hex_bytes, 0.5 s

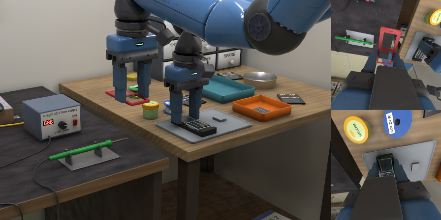R 54 413 1124, 0 100 1, 79 0 61, 44. L -62 322 1003, -1 100 0, 79 1 61, 46. Base. Camera 439, 1 34 94, 100 -2 0

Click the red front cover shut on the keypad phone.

7B99746088008008008797E492D80E800800800A20800800800
